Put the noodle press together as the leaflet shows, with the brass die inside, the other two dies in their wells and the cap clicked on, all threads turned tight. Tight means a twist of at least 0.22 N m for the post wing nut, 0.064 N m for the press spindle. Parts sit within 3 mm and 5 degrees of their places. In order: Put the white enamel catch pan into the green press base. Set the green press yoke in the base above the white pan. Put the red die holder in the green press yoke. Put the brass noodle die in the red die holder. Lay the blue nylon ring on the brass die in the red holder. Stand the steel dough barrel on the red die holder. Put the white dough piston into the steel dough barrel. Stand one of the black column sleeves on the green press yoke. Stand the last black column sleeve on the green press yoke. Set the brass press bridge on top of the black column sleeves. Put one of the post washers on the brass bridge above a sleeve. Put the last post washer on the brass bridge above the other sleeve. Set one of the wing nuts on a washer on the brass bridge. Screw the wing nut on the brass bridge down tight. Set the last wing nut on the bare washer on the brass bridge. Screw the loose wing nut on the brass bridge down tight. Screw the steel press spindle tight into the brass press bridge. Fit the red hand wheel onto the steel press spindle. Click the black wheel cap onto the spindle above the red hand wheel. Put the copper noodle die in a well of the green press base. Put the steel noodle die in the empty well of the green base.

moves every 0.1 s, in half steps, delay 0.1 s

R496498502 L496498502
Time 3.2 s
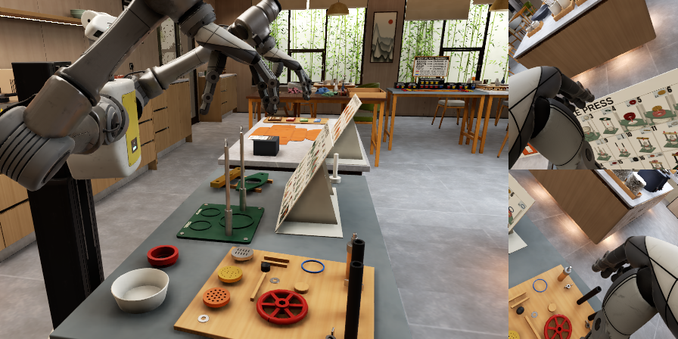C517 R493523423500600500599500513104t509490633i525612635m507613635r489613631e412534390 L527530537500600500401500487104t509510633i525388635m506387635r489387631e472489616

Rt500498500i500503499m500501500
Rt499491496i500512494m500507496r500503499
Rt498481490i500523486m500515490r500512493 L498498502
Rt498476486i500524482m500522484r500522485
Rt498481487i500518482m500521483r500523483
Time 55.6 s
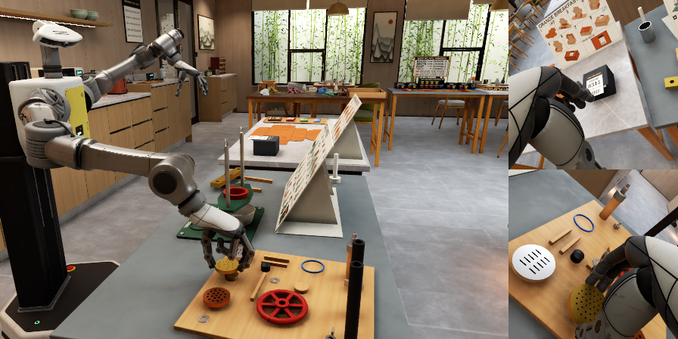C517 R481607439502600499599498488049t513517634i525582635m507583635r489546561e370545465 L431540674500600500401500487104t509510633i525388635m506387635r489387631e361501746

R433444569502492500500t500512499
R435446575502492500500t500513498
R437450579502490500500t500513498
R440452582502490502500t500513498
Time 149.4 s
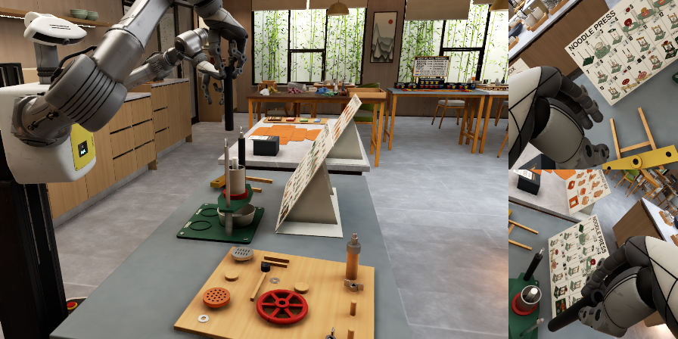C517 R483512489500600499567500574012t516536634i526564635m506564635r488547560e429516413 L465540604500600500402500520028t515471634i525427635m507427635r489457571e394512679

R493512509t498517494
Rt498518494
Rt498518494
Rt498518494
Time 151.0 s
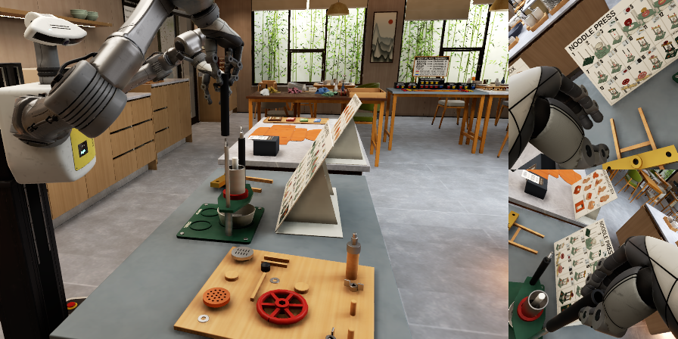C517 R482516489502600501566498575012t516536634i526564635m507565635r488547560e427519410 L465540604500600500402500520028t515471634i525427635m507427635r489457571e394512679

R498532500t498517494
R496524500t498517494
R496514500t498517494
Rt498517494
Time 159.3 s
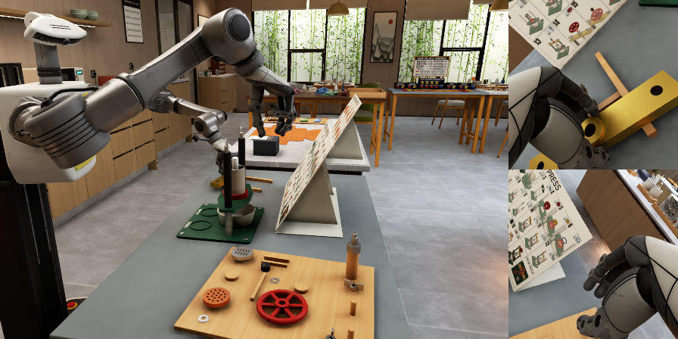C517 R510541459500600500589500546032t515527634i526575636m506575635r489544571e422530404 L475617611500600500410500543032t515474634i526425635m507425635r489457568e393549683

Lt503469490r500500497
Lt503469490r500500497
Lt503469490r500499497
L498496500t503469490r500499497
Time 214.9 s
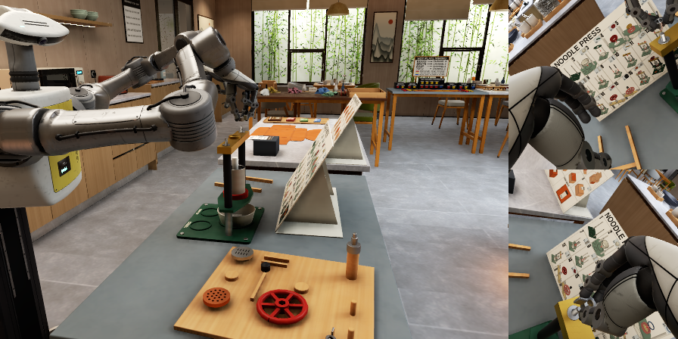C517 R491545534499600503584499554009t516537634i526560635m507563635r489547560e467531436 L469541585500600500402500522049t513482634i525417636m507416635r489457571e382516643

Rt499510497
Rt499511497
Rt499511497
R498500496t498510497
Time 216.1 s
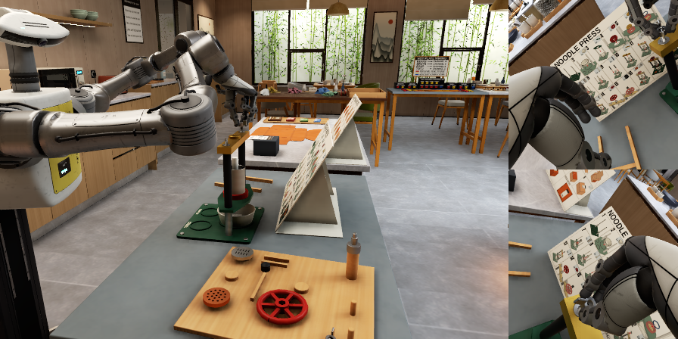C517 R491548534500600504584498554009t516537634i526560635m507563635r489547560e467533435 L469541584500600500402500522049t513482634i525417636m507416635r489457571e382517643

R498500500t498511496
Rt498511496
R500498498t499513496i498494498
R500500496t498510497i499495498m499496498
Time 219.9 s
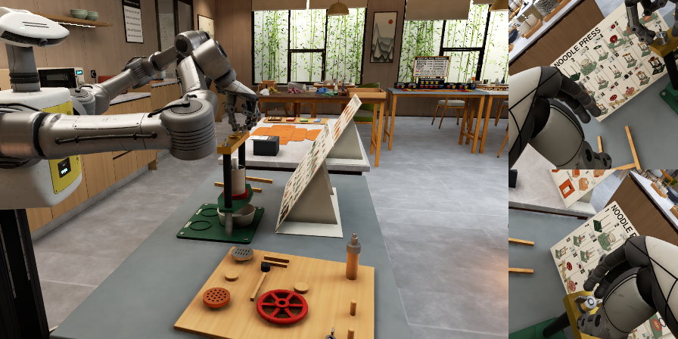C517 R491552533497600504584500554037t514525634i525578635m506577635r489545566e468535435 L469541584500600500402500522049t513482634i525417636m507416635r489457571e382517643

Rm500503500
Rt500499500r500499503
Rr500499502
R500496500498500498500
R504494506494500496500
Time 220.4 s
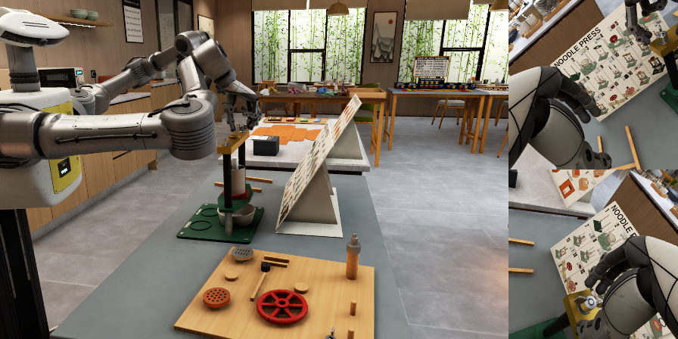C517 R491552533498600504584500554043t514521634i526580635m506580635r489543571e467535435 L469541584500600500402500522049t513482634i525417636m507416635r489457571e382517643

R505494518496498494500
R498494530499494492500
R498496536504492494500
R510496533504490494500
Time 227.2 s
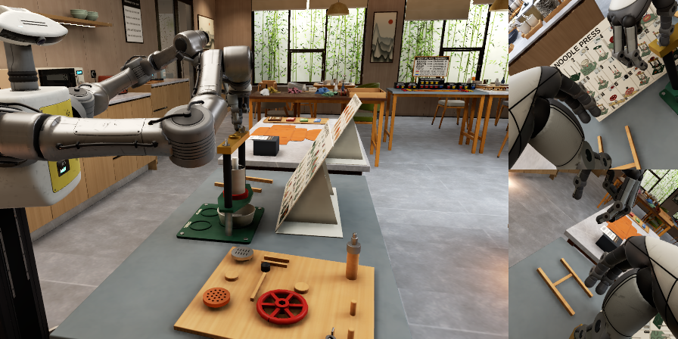C517 R487551545500599512503488599050t513515634i526580635m506580635r489543571e467539437 L469540584501600500402501522049t513482634i525417636m507416635r489457571e382516643

R526498498t502514499
Rt502514498
Rt503514498
Rt503515498
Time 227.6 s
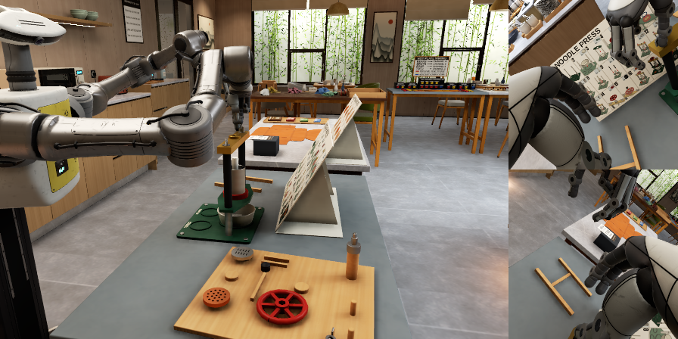C517 R488551545499599512505488599047t513517634i526580635m506580635r489543571e467539437 L469540584501600500402501522049t513482634i525417636m507416635r489457571e382516643

R516500497
hold
hold
R504498498
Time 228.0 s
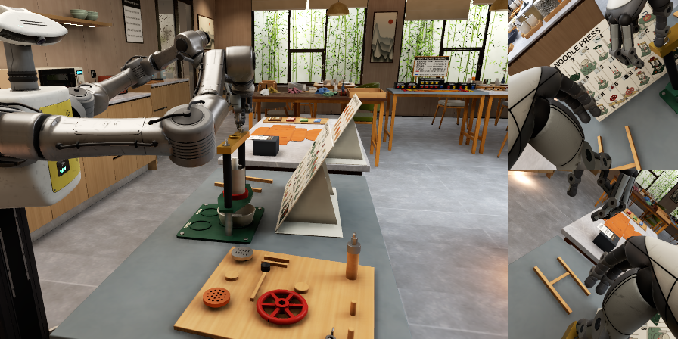C517 R489551545500599512504488599041t514523634i526580635m506580635r489543571e468539437 L469540584500600500402500522049t513482634i525417636m507416635r489457571e382516643

R498498498
R492498497t501506499
R486494495t500502500
R487478493t500497501
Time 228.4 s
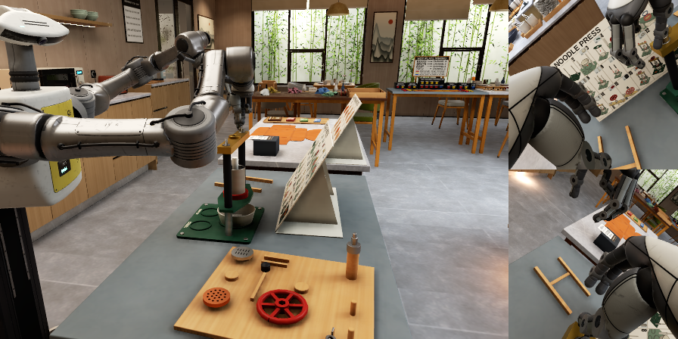C517 R489552545500599512502488599034t515531633i526580635m506580635r489543571e468539436 L470541585500600500402500522049t513482634i525417636m507416635r489457571e382516643

R493462490t499492501
R500460474500506500500t499492501
R507468451500512500500t500498501i500498500m500499500
R511472423500520500500t500500501i500499500m501500500
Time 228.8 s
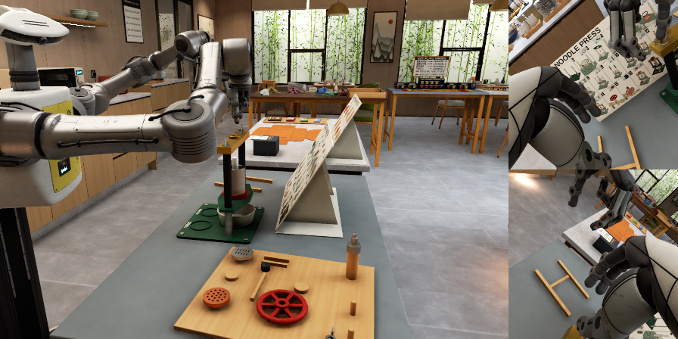C517 R488545541501599512505488599041t514523634i526580635m506580635r489543571e467536432 L469541585500600500402500522049t513482634i525417636m507416635r489457571e381516643

R515472403498526500500t501509498i499496499m500497499r500500499
R515474393498530502500t500501500i500498500m500499500r500501500
R515476393498534502500t500501500i500499500r500501500
R515482395498536500500t500506499i500497500m500497500r500500499e476482411
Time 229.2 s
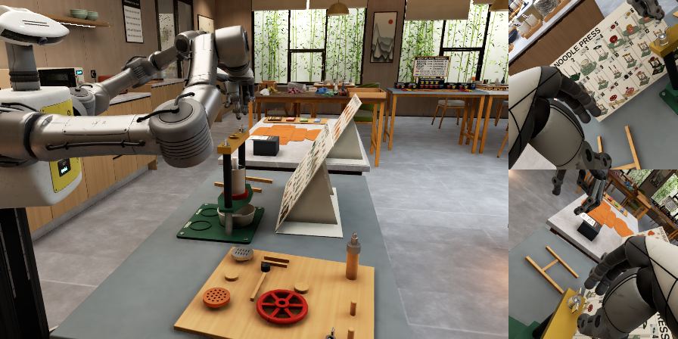C517 R492539518503599511528488595035t515527634i526577635m507579635r489544571e464534413 L469541584500600500402500522049t513482634i525417636m507416635r489457571e381516643

R517488397498536500500t500498500i500499500m500498500r500499500e472486414
R517494399496536502500e471492422
R517502401496536502500r500500501e471502432
R515514405498538502500i500501500e469508436
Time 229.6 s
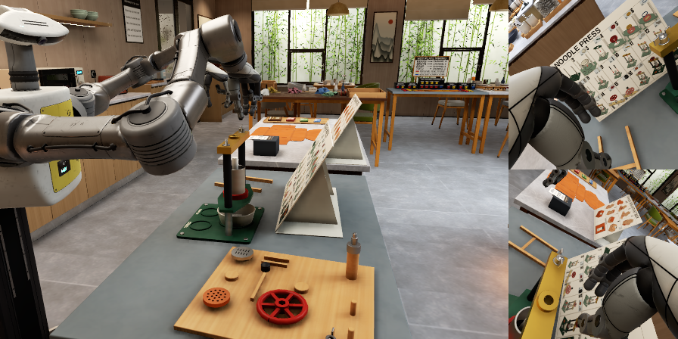C517 R495538499505599509550490586034t515526634i526576635m507577635r489543571e458532395 L469541584500600500402500522049t513482634i525417636m507416635r489457571e381516643

R516522411498538502500e468506440
R518530417496536502500
R519536421496536502500
R519540423498538502500
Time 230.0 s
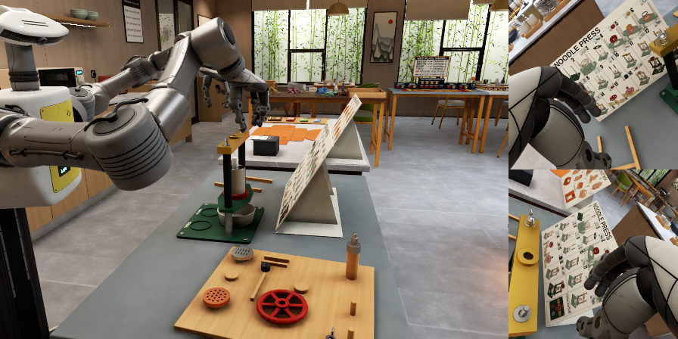C517 R499543480506600506572492569036t514525634i526577635m507577635r489543572e450534382 L469541584500600500402500522049t513482634i525417636m507416635r489457571e381516643

R519542427498538500500
R519544429498536500500
R519544429498536502500
R519544431498538502500
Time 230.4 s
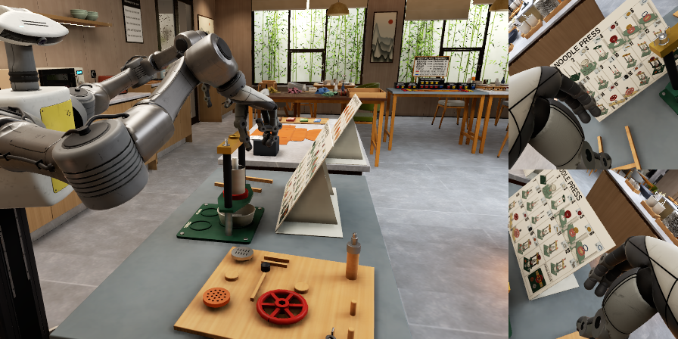C517 R504553464506600504588493546036t514525634i526577635m507577635r489543572e444538373 L469541584500600500402500522049t513482634i525417636m507416635r489457571e381516643

R519544431498538502500
R519544431498536502500
R521544428498536502500
R521544428498538500500
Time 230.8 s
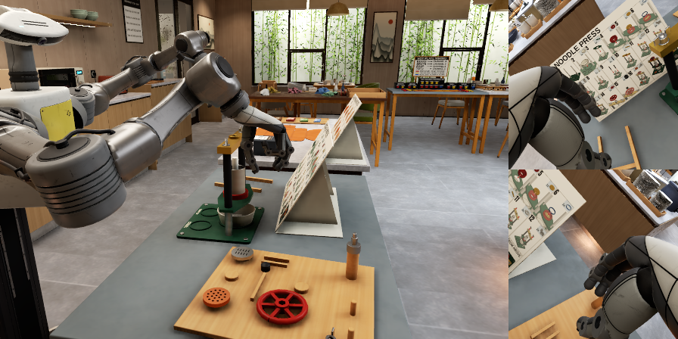C517 R509563449505600502598495520036t514525634i526577635m507577635r489543572e438541368 L469541584500600500402500522049t513482634i525417636m507416635r489457571e381516643

R521542428498538500500
R523542426500538502500
R523542424500538502500
R523544422498536502500e487510489
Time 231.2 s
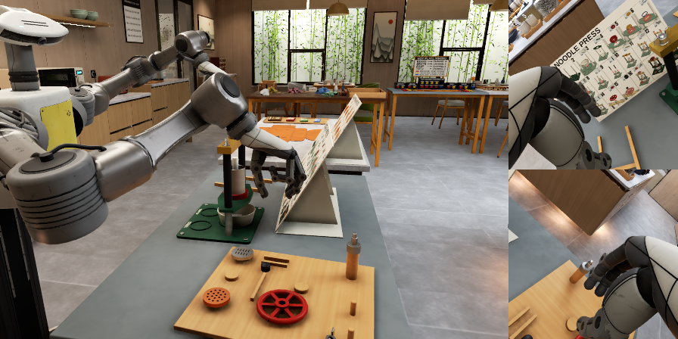C517 R514572433504600501600497491036t514525634i526577635m507577635r489543572e434545364 L469541584500600500402500522049t513482634i525417636m507416635r489457571e381516643

R525544422498536502500
R527544420500538500500
R526546418500538500500
R526548414500536500500
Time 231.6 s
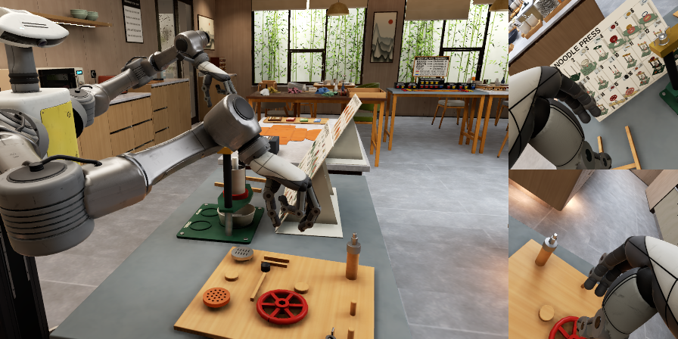C517 R520582415502600500593498464036t514525634i526577635m507577635r489543572e431548362 L470541584500600500402500522049t513482634i525417636m507416635r489457571e382517643

R528548412500536502500
R528550410500536502500
R528552410498534500500e500518504
R528550414498530500500
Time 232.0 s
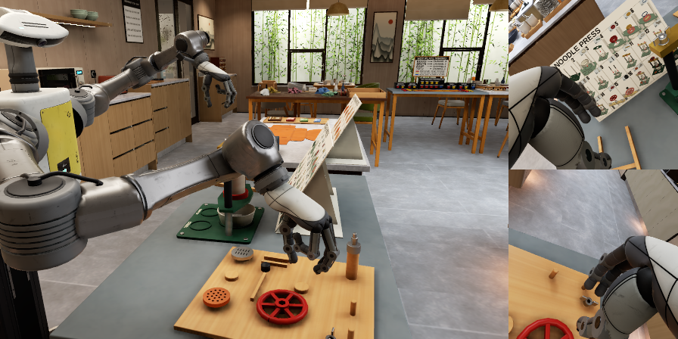C517 R526593396500600501580500440036t514525634i526577635m507577635r489543572e430552361 L470541584500600500402500522049t513482634i525417636m507416635r489457571e382516643

R525548420500526500500
R516544443500518498500
R510532467498510498500
R503516488
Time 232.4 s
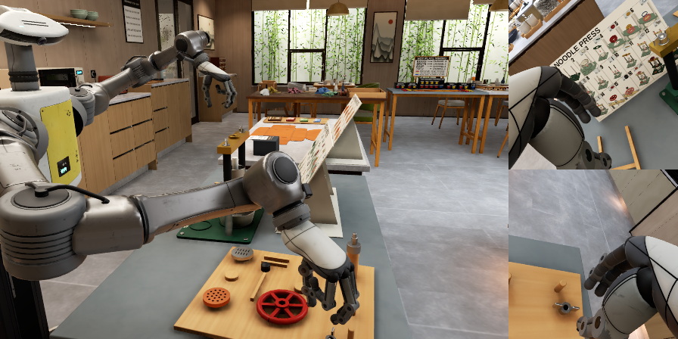C517 R531603381500600501569500428036t514525634i526577635m507577635r489543572e430556362 L470541584500600500402500522049t513482634i525417636m507416635r489457571e381516643

hold
hold
R498498500
hold
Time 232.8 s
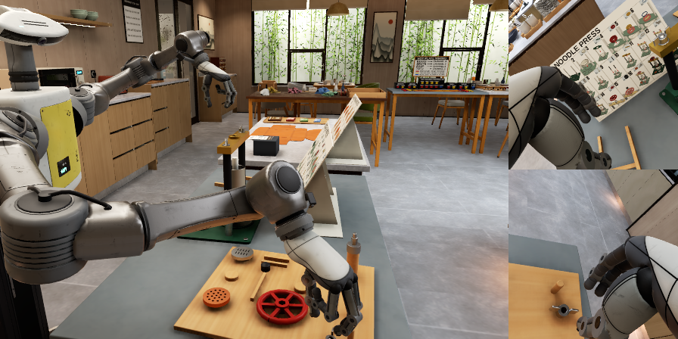C517 R531605380500600500569500427036t514525634i526577635m507577635r489543572e430556362 L469541584500600500402500522049t513482634i525417636m507416635r489457571e381516643

R498500502
hold
R498498502
hold
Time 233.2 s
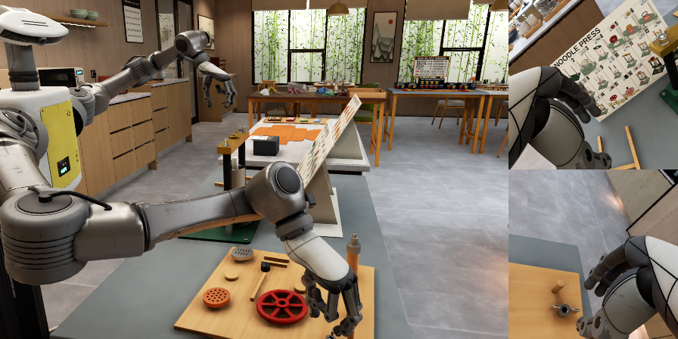C517 R531605381500600500569500427036t514525634i526577635m507577635r489543572e430557362 L469541584500600500402500522049t513482634i525417636m507416635r489457571e381516643

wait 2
R505518508502500500500
R509538515
R509546513
R505542508
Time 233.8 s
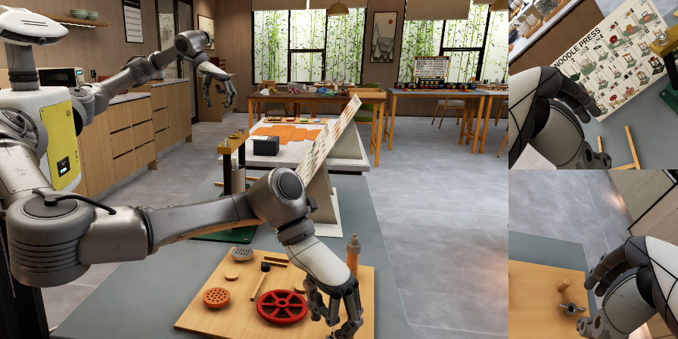C517 R533611383500600501569501427036t514525634i526577635m507577635r489543572e432561365 L469541584500600500402500522049t513482634i525417636m507416635r489457571e381516643

R500532502
R498522500
R498508500
hold
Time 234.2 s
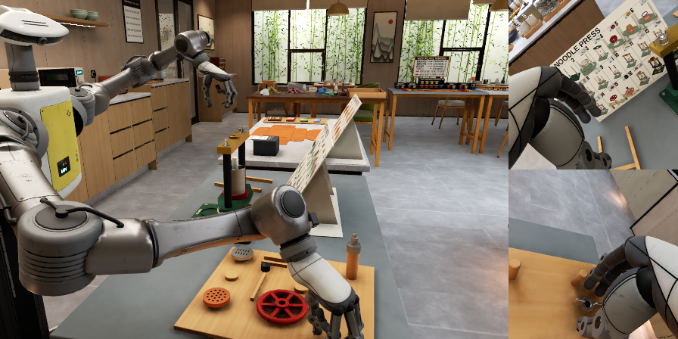C517 R533617383500600501569501427036t514525634i526577635m507577635r489543572e432563366 L469541584500600500402500522049t513482634i525417636m507416635r489457571e381516643

R498498500
Rt500501500i500499500m500499500
Rt501504500i500496500m500496500
Ri500496500
Rt501504500i500496500m500496500
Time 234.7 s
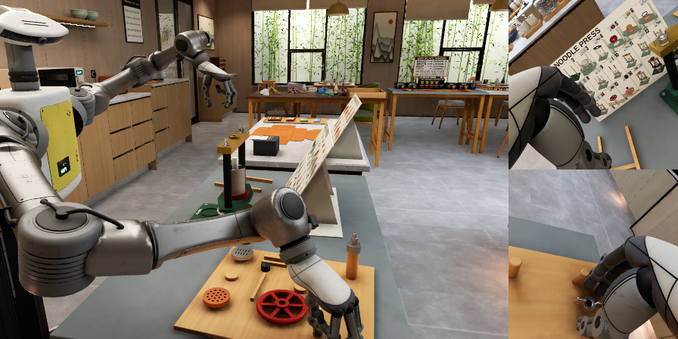C517 R533617383500600500569500427029t515528634i526573635m507574635r489543572e432564366 L469541584500600500402500522049t513482634i525417636m507416635r489457571e381516643

Rt501503500i500496500m500496500
Rt500503500i500496500m500496500
Rt500503500i500495500m500496500
Rt500503500i500495500m500496500
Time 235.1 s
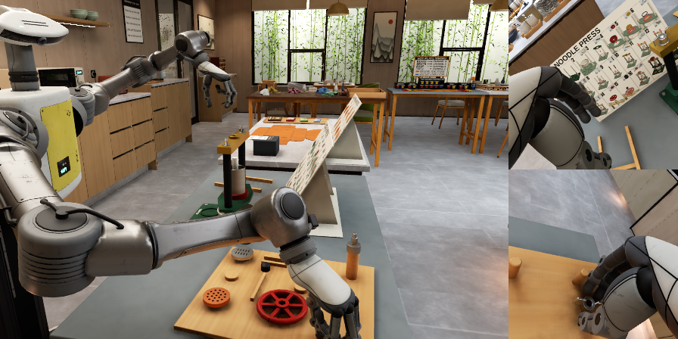C517 R533617383500600501569500427021t515532634i526568635m507569635r489543572e432564366 L469541584500600500402500522049t513482634i525417636m507416635r489457571e381516643

Rt500503500i500495500m500496500
Rt501503500i500495500m500496500
Rt501503500i500495500m500496500
Rt501503500i500495500m500496500
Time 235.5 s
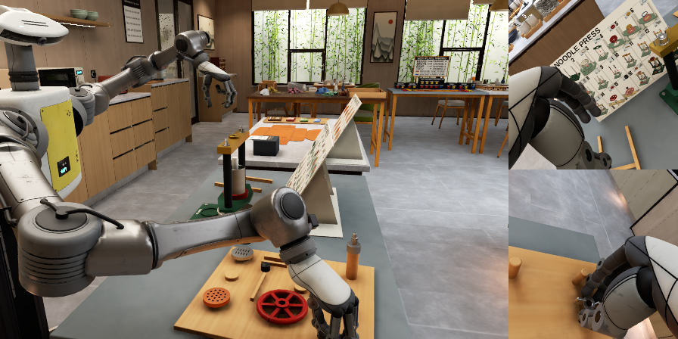C517 R533617383500600500569500427013t516535634i526563636m507565635r489543572e432564366 L470541584500600500402500522049t513482634i525417636m507416635r489457571e381516643

Rt500499500i499500500m500495500
Rt500504499i499498499m500499499r500500499
Rt501510497i499495498m500498498r500500497
Rt501512497m500498498r500500497
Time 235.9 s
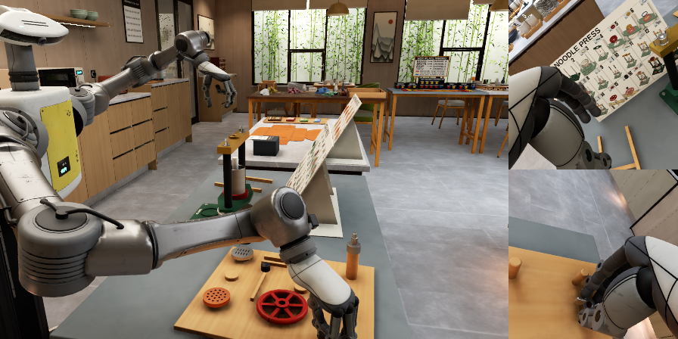C517 R533617383500600500569500427011t516535634i525562636m507562635r489543571e432563366 L469541584500600500402500522049t513482634i525417636m507416635r489457571e381516643

Rt501511497m500496498r500500497
Rt501510497i499494498r500500497
Rt500509497r500500497
Rt500509497r500500497
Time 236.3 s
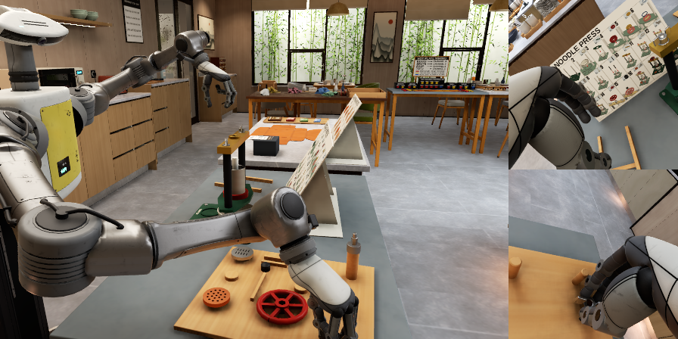C517 R533617383500600500569500427009t516537634i526561635m507563635r489544566e432564366 L469541584500600500402500522049t513482634i525417636m507416635r489457571e381516643

Rt500509497r500501497
R498494502t500509497r500501497
R496482504t500509497r500501497e502488500
R493468509500498500500t500509498
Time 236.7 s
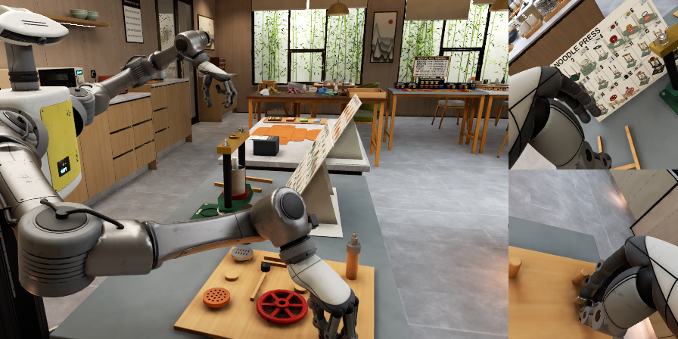C517 R533617383500600501569500427010t516536634i526561635m507563635r489544563e432562365 L470541584500600500402500522049t513482634i525417636m507416635r489457571e381516643

R480454525500490500500t500509498r500501498
R465446547500484500500t500510497
R454438559500478500500t501511497m499495498r500502499
R450434566502474500500t501512497i498493498m499494498
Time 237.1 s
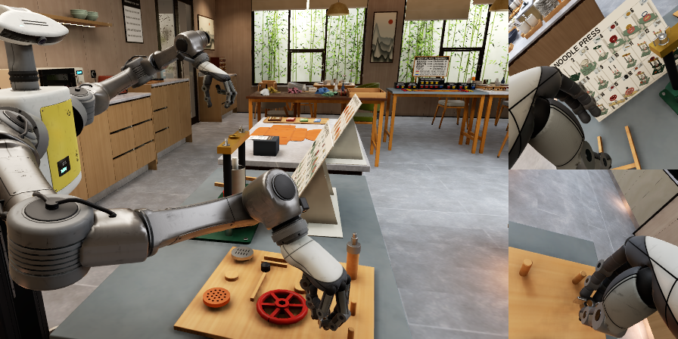C517 R527605392501600500576499435009t516537634i526561635m507563635r489546560e429557362 L469541584500600500402500522049t513482634i525417636m507416635r489457571e381516643

R449432568502472500500t501513496i498492497
R449432570500470502500t501514495m500493497e493462488
R451432568500466502500t501514495
R453428567502464502500t501514495m500494497
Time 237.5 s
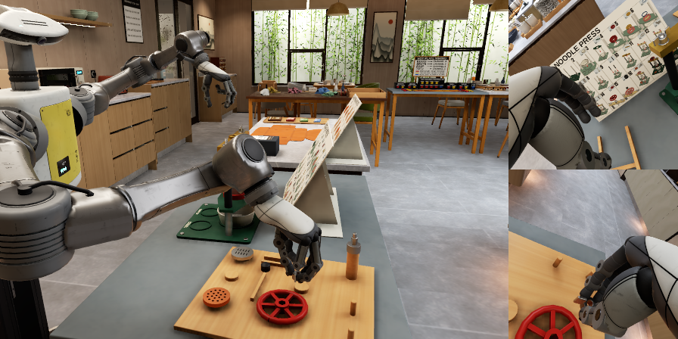C517 R518593405501600500587499451009t516537634i526561635m506562635r489547560e426549358 L469541584500600500402500522049t513482634i525417636m507416635r489457571e381516643

R453426567502464502500t501514495
R452424565502464502500t501514495
R456422563502462502500t500514496
R460422561502462502500t500514496
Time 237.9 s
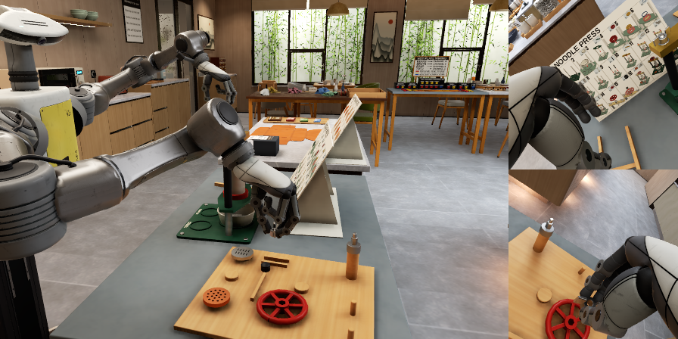C517 R507575421501600501598499479009t516537634i526561635m507562635r489547560e425542357 L469541584500600500402500522049t513482634i525417636m507416635r489457571e381516643

R464420557502462502500t500514496
R468416554502462500500t500514495
R470414556502462500500t500514495
R472416558502462502500t500514495e523464520
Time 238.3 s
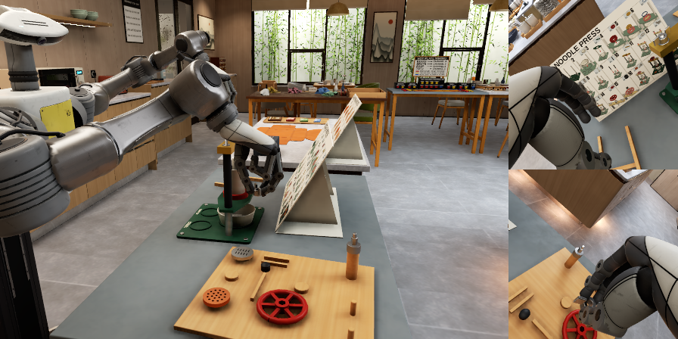C517 R501560431501600501600499503009t516537634i526561635m507562635r489547560e427535359 L469541584500600500402500522049t513482634i525417636m507416635r489457571e381516643

R474420566502462502500t500514495
R475426576502464500500t500514495
R472442586502464500500t500514496
R470460592502464500500t500514496
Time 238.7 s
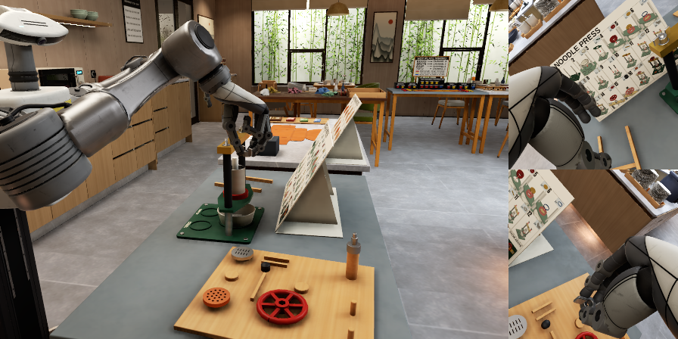C517 R495543449500600502594499534009t516537633i526561635m507562635r489547560e435529366 L469541584500600500402500522049t513482634i525417636m507416635r489457571e382516643

R469476598502466502500t500514496
R467488601502468502500t500514495
R467496601502470500500t500514495
R467502601502472500500t500514495
